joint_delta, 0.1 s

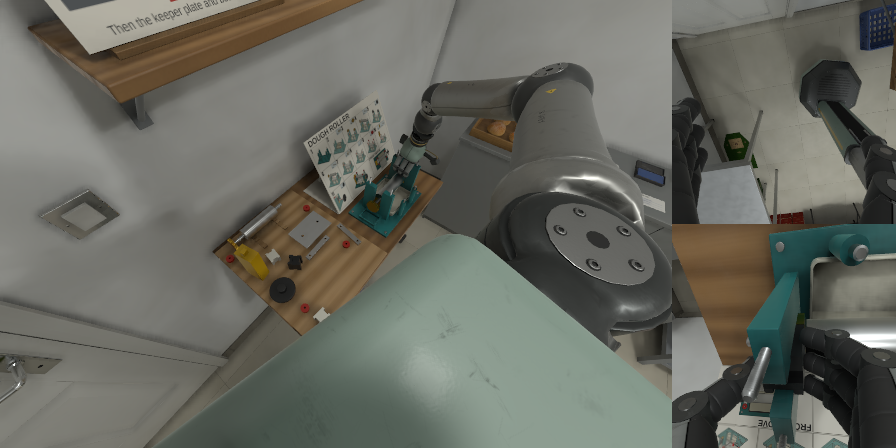R joints 90 69 -123 64 -49 7 -13, 519 -665 118, 18 -11 -98, -23 96 -15, 28, tips 0 -24 145, 23 21 146, 0 22 147, -23 21 146. L joints 21 147 -8 115 -83 57 -166, 294 469 577, 0 -2 -100, 0 -100 2, 126, tips 0 76 145, 23 -74 147, 0 -74 147, -23 -74 147. Torso joints 933. Base. Head -36 56. Camera 111 -42 767, 45 -33 -83, -59 -81 0

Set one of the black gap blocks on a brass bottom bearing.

R498500500498502501500503t500498500i500502500m500501500r500502500 L499500501500500500501500 E501500
